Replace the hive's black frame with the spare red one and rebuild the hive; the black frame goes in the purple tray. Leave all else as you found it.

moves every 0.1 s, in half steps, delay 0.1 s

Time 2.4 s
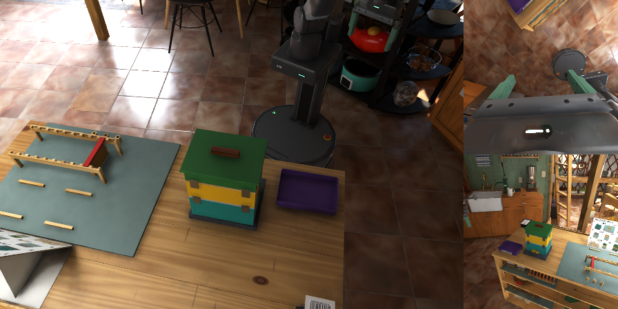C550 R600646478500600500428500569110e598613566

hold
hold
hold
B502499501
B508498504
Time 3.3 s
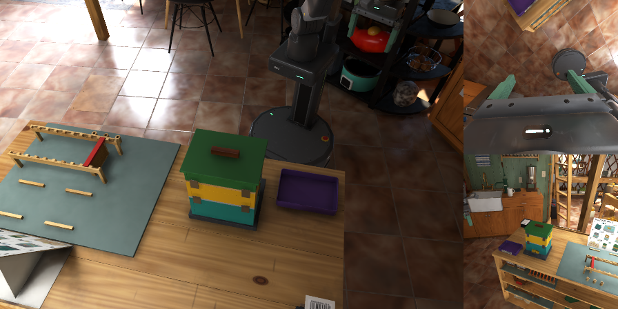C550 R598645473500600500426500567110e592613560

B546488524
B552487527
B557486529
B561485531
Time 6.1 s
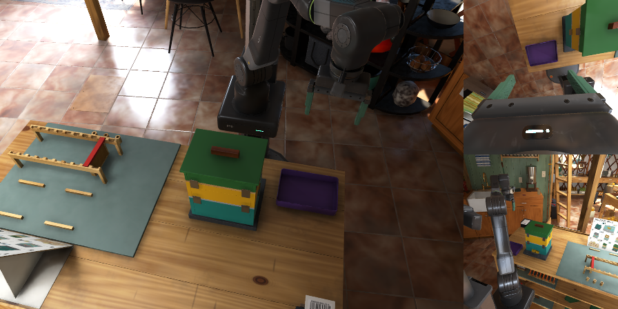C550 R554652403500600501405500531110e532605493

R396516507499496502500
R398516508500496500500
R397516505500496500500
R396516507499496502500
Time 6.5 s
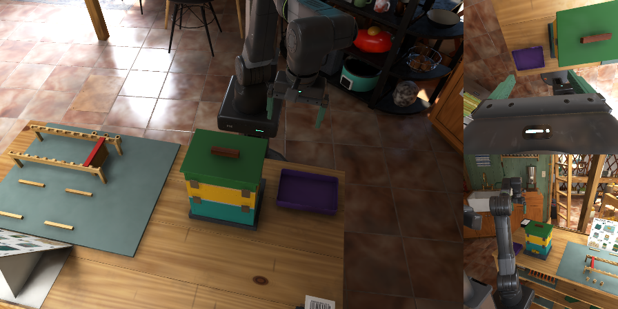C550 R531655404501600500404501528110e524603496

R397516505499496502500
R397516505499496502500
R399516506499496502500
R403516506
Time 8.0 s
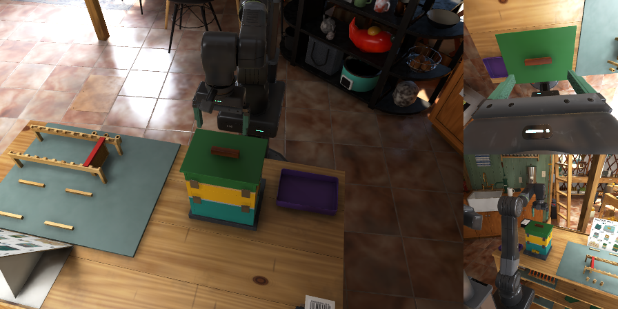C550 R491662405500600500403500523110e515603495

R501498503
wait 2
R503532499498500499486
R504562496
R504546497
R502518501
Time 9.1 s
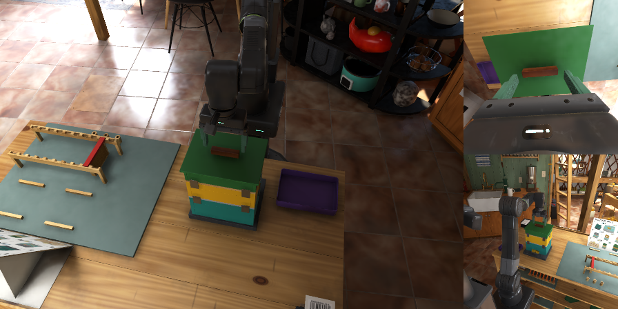C550 R492683403500600500403500523096e515604491

R500520504
R500504504
hold
hold
R501498503500500500460
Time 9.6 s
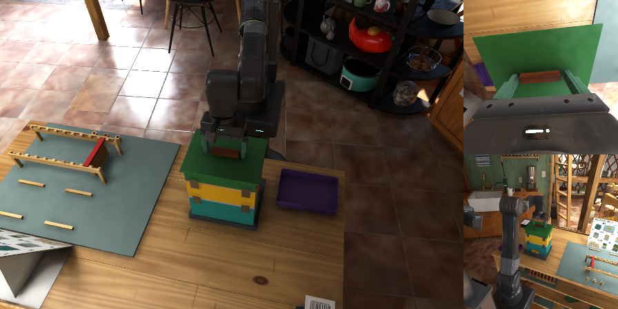C550 R492685404500600500403500523096e515604491

R501498503500500500460
R501498503500500500460
hold
R499500502500500500460
R499500502500500500490
R499486502500500500490
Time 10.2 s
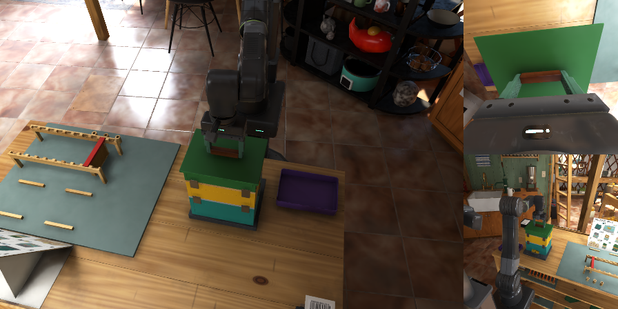C550 R492685403500600500403500523080e515604491

R499464502500500500490
R502434501
R507408499
R523402489
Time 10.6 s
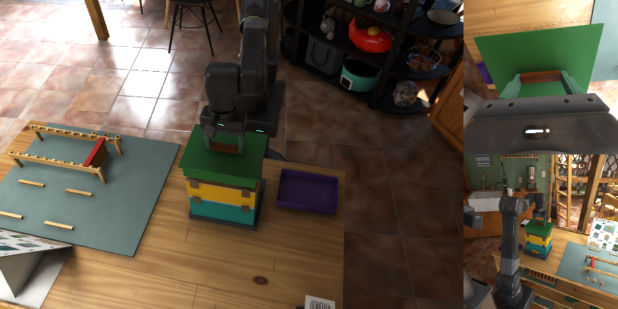C550 R493672403500600500403500523080e515604493

R545414476
R566442461
R583474449
R591502447
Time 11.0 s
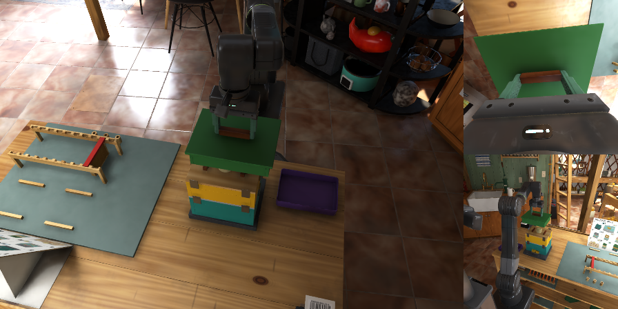C550 R504659396500600500403500523080e519606486

R593522448
R590532449
R587540449
R583544449
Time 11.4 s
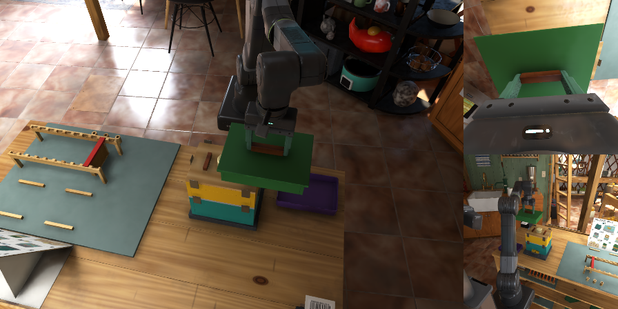C550 R527666382500600500403500523080e527612475

R579548452
R572552458
R561560467
R544572475
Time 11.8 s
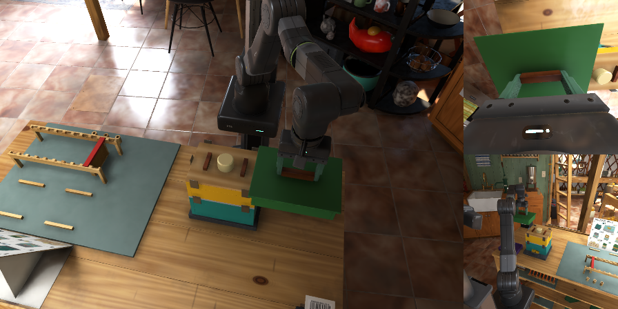C550 R542677373500600500403500523080e535620465

R529590483
R519602489
R513606495
R508606497
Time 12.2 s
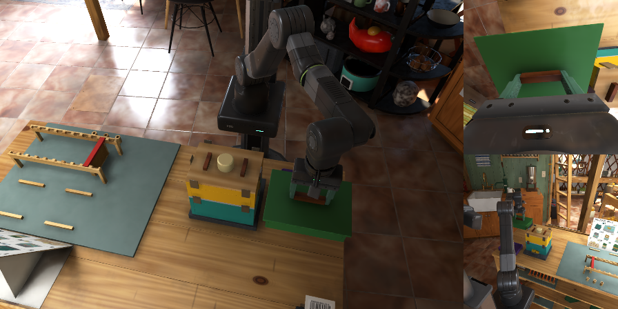C550 R548698369500600500403500523080e538625460

R504606500
R502606501
R502604501
R500592500
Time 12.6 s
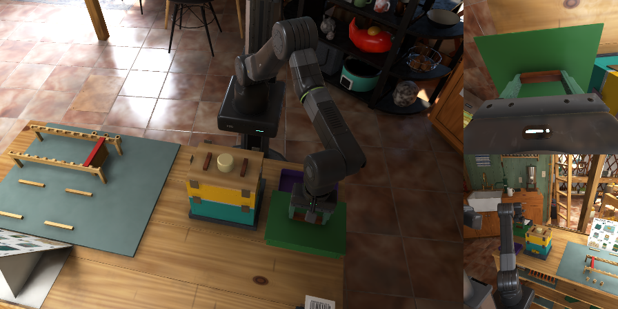C550 R550723368500600500403500523080e541631454

R499570502
R498548504
R498530504
R498516504
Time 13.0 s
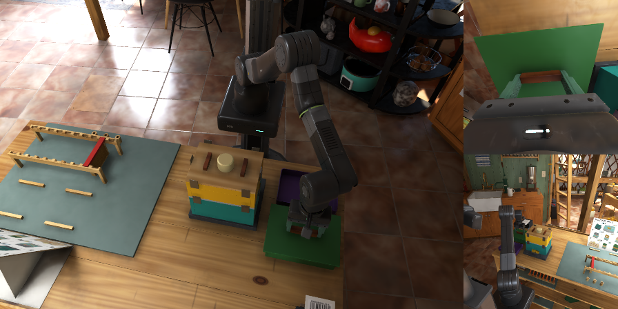C550 R550738368500600500403500523080e542635450

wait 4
R498498504500500500516
hold
R499498502
hold
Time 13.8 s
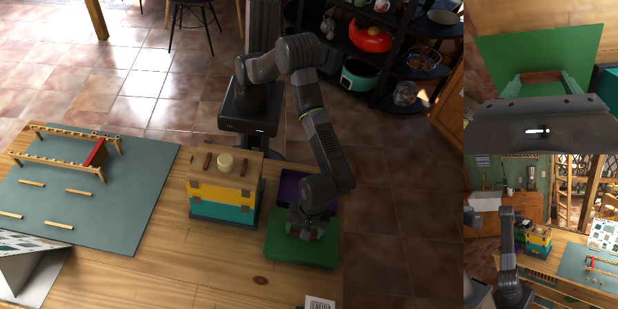C550 R550739368500600500403500523080e542636450

hold
hold
R496494503
R496466503
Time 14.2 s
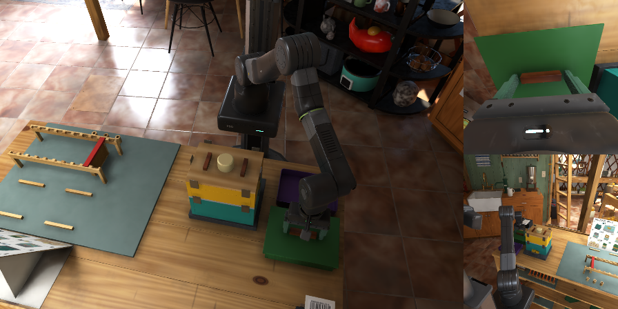C550 R550738368500600500403500523096e542636450

R496434503
R491408509
R484398514
R474396521
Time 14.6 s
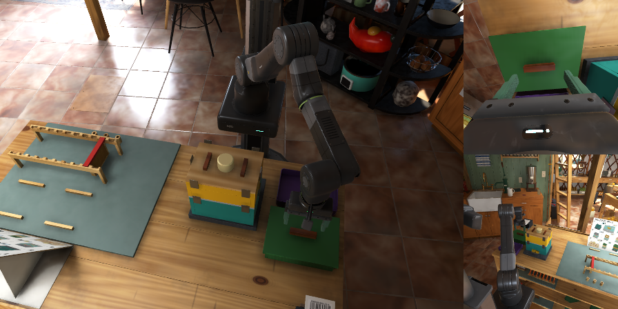C550 R548721369500600500403500523096e539628456

R462402528
R451410536
R443416543
R436424549
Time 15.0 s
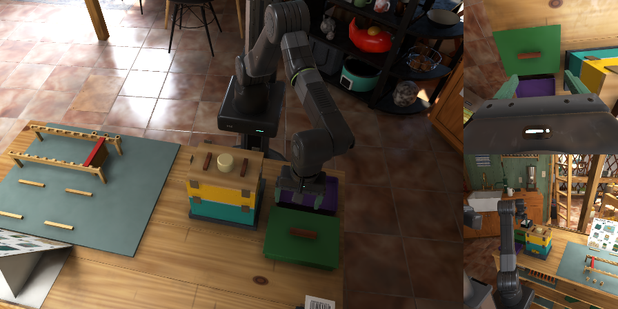C550 R538701377500600499403500523096e533618467

R431432553
R427438553
R425442557
R422448558
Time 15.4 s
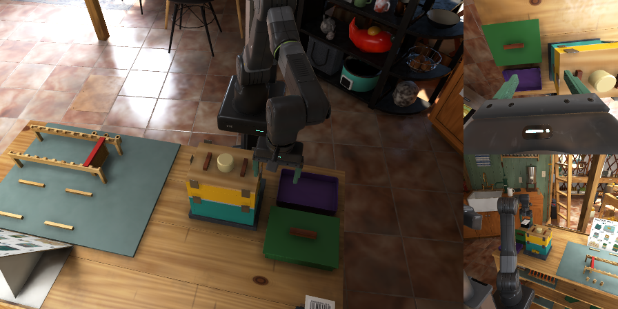C550 R520685390500600499403501523096e525610480

R422452558
R432464551
R446478542
R467502526
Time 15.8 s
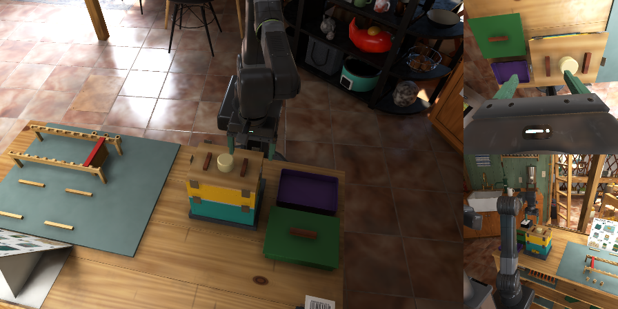C550 R507679399501600499403501523096e519605490

R488522512
R496522503
R499512502
hold
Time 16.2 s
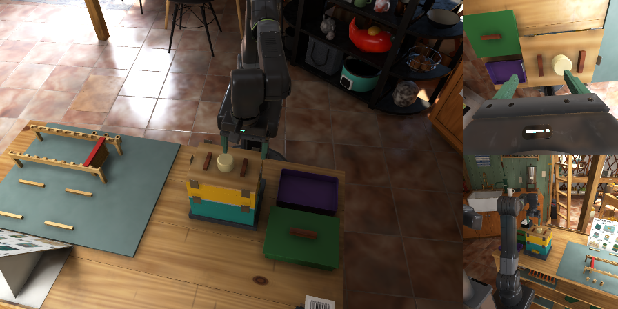C550 R506683400500600500403500523096e519605490

R501500503
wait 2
R499500502500500500460
R499500502500500500460
R501498503500500500460
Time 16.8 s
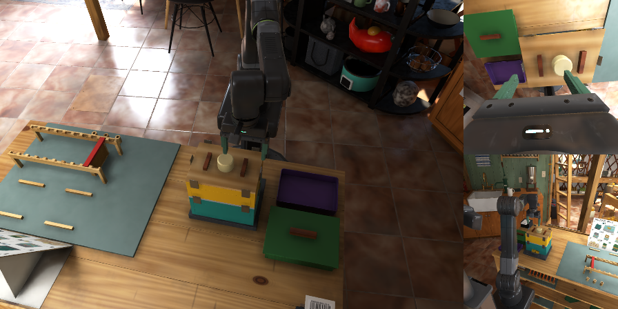C550 R506683400500600500403500523090e519605490

hold
R501498503500500500460
R499498502500500500469
hold
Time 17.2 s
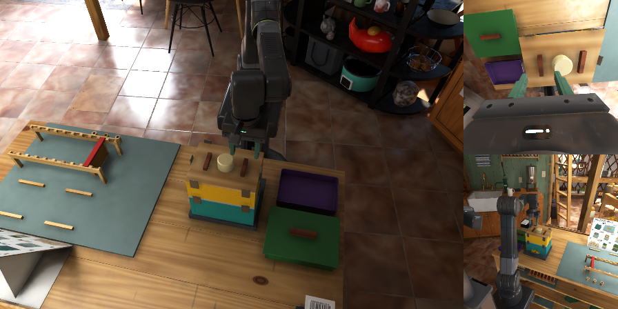C550 R506683400500600500403500523056e519605490

R498500504
hold
hold
hold
